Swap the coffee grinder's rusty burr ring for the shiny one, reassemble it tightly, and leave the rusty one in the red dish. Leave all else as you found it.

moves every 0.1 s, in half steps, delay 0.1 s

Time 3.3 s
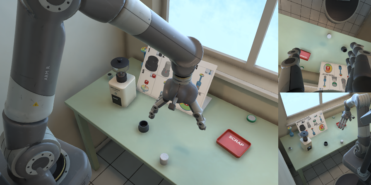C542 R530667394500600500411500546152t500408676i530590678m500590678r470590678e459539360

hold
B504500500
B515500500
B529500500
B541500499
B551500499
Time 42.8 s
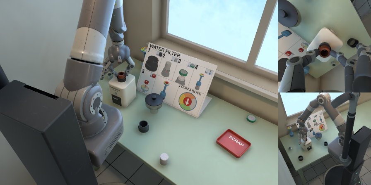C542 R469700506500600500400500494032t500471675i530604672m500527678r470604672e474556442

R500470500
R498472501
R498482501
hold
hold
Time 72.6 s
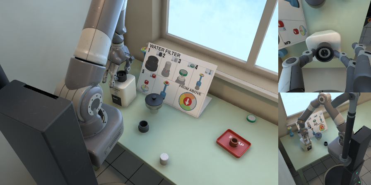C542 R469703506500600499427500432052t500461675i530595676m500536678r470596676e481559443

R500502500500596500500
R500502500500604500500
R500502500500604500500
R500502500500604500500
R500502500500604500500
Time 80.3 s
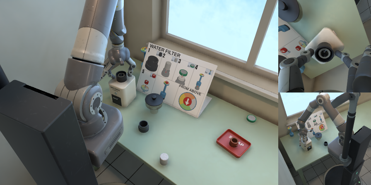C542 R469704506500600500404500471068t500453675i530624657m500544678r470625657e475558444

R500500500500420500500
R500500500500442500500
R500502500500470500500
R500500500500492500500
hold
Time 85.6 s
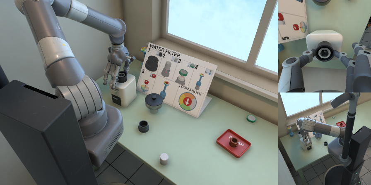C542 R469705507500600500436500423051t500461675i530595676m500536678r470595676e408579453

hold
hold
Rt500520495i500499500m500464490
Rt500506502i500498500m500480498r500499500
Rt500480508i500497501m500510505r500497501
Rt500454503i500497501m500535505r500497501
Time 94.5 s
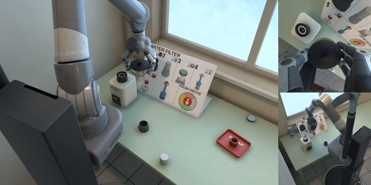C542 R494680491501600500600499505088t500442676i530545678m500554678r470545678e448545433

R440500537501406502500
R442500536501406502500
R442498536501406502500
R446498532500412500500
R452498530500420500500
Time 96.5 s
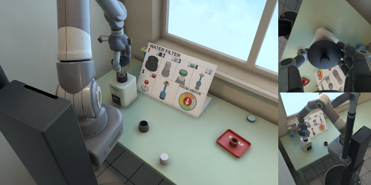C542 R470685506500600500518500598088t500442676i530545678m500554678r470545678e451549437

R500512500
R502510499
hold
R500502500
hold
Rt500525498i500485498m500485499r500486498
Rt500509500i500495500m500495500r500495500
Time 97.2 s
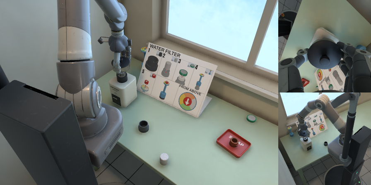C542 R470687506500600500518500598090t500441676i530546678m500554678r470546678e451549438

Rt500499500i500501500m500501500r500501500
Rt500498500i500502500m500502500r500502500
Rt500497500i500503500m500503500r500503500
Rt500497500i500504500m500504500r500504500
Rt500488500i500519500m500512500r500519500
Rt500484500i500522500m500515500r500523500
Rt500489500m500511500
Rt500496500
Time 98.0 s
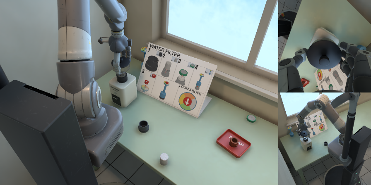C542 R470687506500600500518500598111t500431676i530561679m500565678r470561679e451549438

hold
hold
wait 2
R500498500
R500482500
R500462500
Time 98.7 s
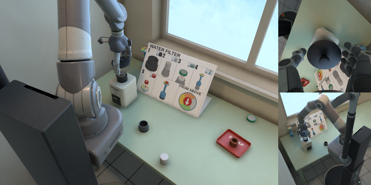C542 R470687506500600500518500598119t500427676i530570678m500570678r470571678e451549438

R499436498
R500416496
R499410478
R494418455500500500500
R487446425
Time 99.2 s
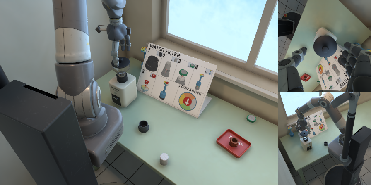C542 R470669504500600500518500598120t500427676i530570678m500570678r470571678e451542426

R484474402
R486490402
R489496413
R491498439
R494500461
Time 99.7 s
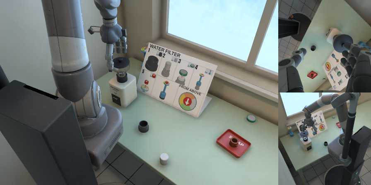C542 R466660481500600501518499598120t500427676i530570678m500570678r470571678e451533402

R497500482
hold
hold
R500502500
hold
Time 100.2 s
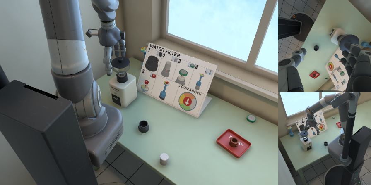C542 R466660476500600500518500598120t500427676i530570678m500570678r470571678e451532398

hold
hold
hold
hold
hold
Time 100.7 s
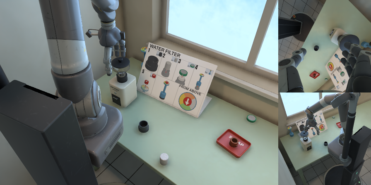C542 R466660476500600500518500598120t500427676i530570678m500570678r470571678e451532398

hold
hold
hold
hold
hold
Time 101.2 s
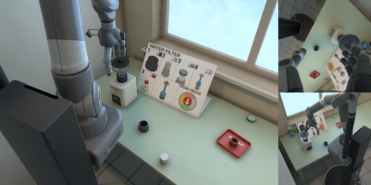C542 R466660476500600500518500598120t500427676i530570678m500570678r470571678e451532398

done
